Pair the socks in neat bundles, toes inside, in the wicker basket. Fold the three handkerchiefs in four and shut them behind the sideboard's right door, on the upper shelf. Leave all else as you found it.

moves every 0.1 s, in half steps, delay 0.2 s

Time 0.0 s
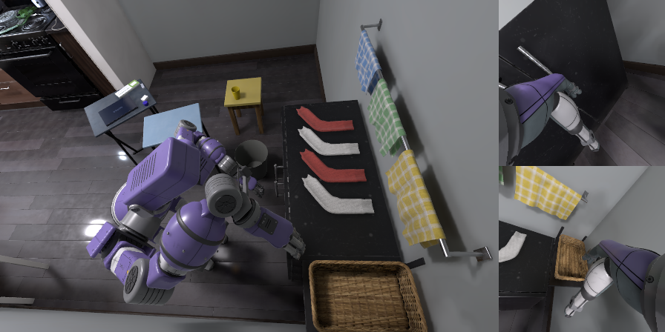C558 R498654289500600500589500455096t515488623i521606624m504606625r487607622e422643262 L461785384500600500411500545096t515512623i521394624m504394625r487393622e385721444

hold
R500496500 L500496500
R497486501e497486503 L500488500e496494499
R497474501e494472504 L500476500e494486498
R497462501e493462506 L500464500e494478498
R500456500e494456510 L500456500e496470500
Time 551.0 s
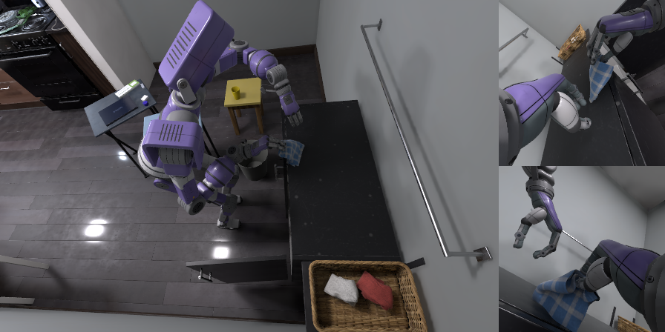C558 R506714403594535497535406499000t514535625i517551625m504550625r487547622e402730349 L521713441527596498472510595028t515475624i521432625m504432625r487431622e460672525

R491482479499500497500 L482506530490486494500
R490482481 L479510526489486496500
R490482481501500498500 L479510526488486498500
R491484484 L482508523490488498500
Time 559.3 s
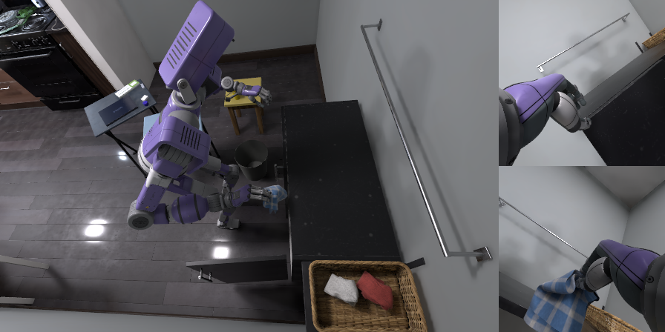C558 R488712345595531496531405499000t514535625i517551625m504550625r487547622e364705333 L489724480560576475429565529028t515475624i521432625m504432625r487431622e372693510

hold
hold
hold
R500500500 Le507480520
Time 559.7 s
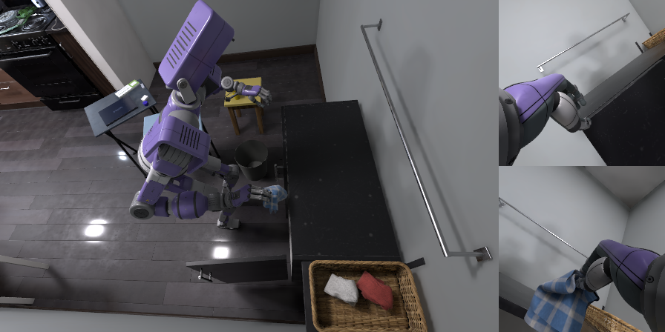C558 R488712345595531496531405499000t514535625i517551625m504550625r487547622e363707339 L489725480560576475429565529028t515475624i521432625m504432625r487431622e372693510

Le515460540
Le517460539
Le514468529
hold
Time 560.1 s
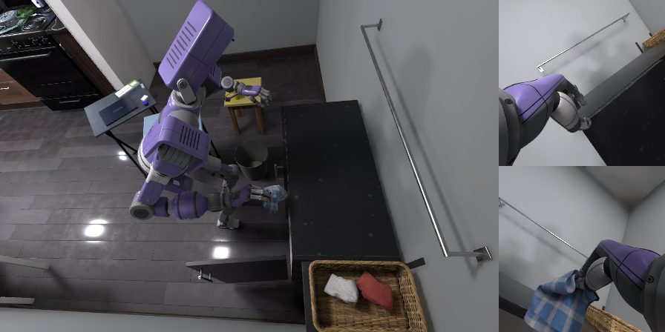C558 R488712345595531496531405499000t514535625i517551625m504550625r487547622e363707339 L489724480560576475430565529028t515475624i521432625m504432625r487431622e374687516

Le508484514
hold
hold
Le505490508
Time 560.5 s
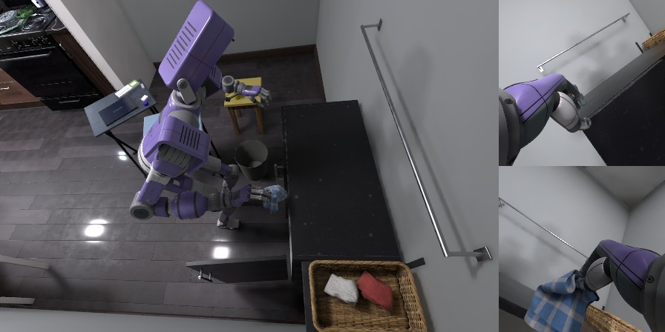C558 R488712345595531496531405499000t514535625i517551625m504550625r487547622e363707339 L489724480560576475429565529028t515475624i521432625m504432625r487431622e376683520

hold
hold
hold
Le506492507
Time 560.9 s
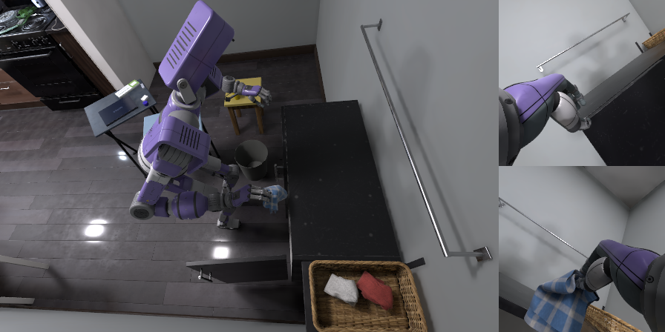C558 R488712345595531496531405499000t514535625i517551625m504550625r487547622e363707339 L489725480560576475429565529028t515475624i521432625m504432625r487431622e377682521

hold
hold
hold
Le506492507
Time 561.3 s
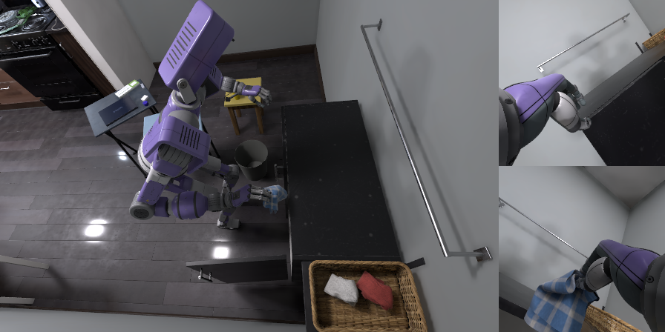C558 R488712345595531496531405499000t514535625i517551625m504550625r487547622e363707339 L490724480560576475430565529028t515475624i521432625m504432625r487431622e377681522

hold
hold
Le506492507
hold
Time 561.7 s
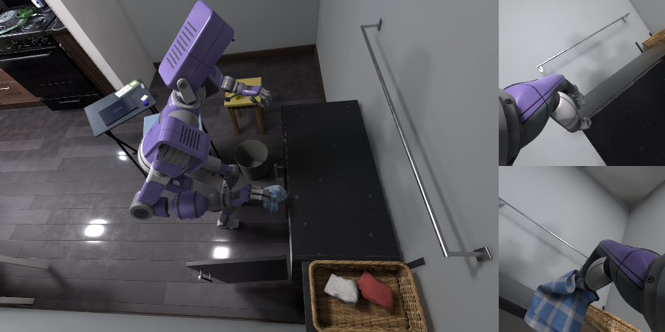C558 R488712345595531496531405499000t514535625i517551625m504550625r487547622e363707339 L489725480560576475429565529028t515475624i521432625m504432625r487431622e378680523

hold
hold
hold
hold
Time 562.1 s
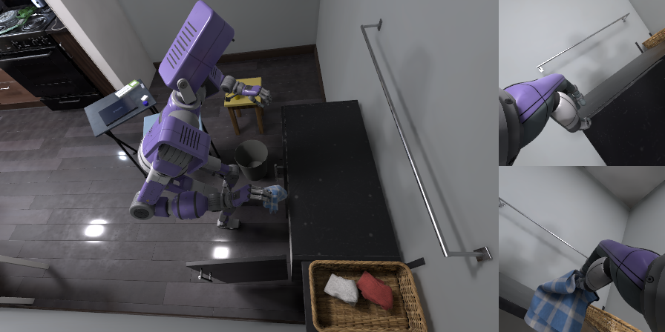C558 R488712345595531496531405499000t514535625i517551625m504550625r487547622e363707339 L490724480560576475430565529028t515475624i521432625m504432625r487431622e379679523

R500504500 L500498500
R500512500e499510504 Le499502502
R500522500e499518504 Le497506501
R500528500e499524502 Le497510501
R500532500e501528498 L500498500500500500500e496512500
R500532500e501528498 Le496512500
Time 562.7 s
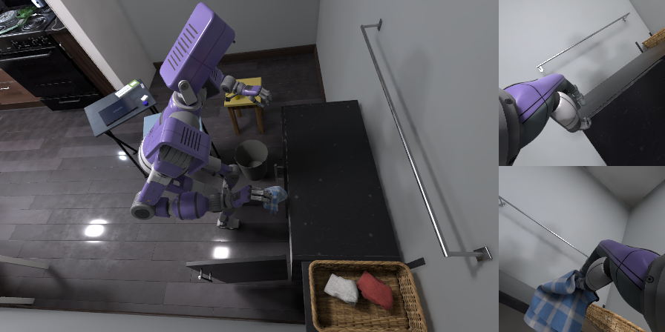C558 R488716345595531496531405499000t514535625i517551625m504550625r487547622e363710340 L489724480560576475429565529028t515475624i521432625m504432625r487431622e378680524

R500530500e501528498 Le497512501
R500526500e501522498 Le497510501
R500520500e500516500 L500500500e500508500
R500510500e500510500 L500502500
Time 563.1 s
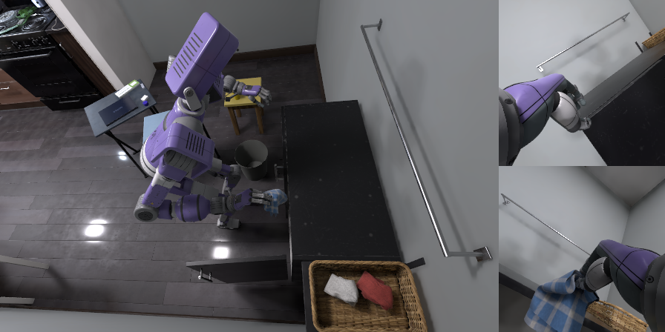C558 R488723345595531496531405499000t514535625i517551625m504550625r487547622e363716339 L489724480560576475429565529028t515475624i521432625m504432625r487431622e377682524

Re500504500
hold
hold
hold
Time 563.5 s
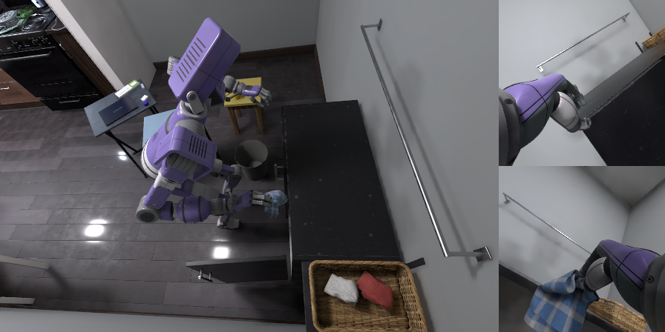C558 R488725345595531496531405499000t514535625i517551625m504550625r487547622e363717339 L489724480560576475429565529028t515475624i521432625m504432625r487431622e377683524

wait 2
R500502500 L500502500
R500510500e506494462 L500510500e502508501
R500524500e516492427 L500524500e503518499
R500538500e523498419 L501538498499500502500e503530499
R500548500e529508430 L501548498e503538497
